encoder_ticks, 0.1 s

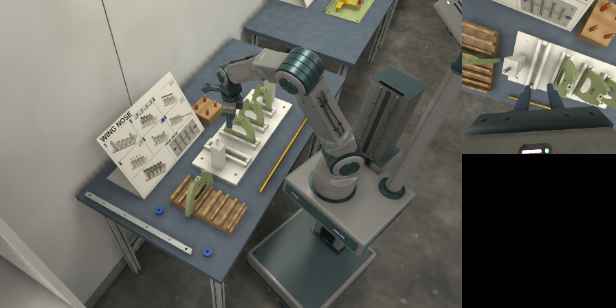R joints 31 25 -52 117 26 51 -50, 180 -409 214, 1 0 -100, -75 -67 -1, 34. Torso joints 530. Base. Camera 829 341 1255, -41 -47 -78, -75 66 0
2399,2335,1451,3376,2349,2624,1480,34,530,0,0,2048

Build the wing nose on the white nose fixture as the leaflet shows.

2331,2315,1499,3380,2311,2607,1423,34,531,0,0,2048
